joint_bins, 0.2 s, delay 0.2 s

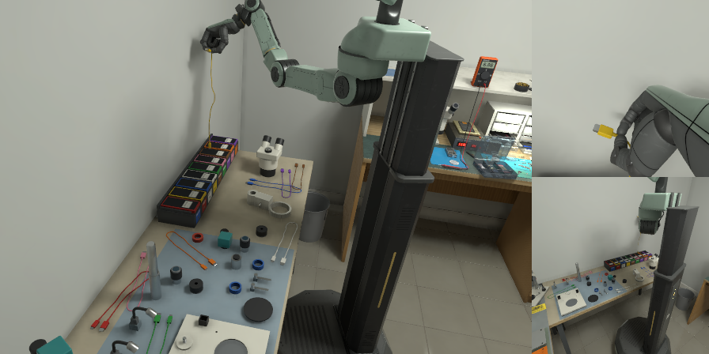R joints 66 73 57 48 -105 0, 536 -565 1313, 29 49 -82, 86 -51 0, 0, tips 22 46 129, 25 63 131, 8 53 80, -13 50 72. Torso joints 665. Base. Camera 472 1134 1745, -10 -85 -52, -99 8 6

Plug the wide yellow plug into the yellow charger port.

126 102 163 129 122 137 0 128 128 128 128 128 128 128 128 127 128 128 127 128 128 128 128
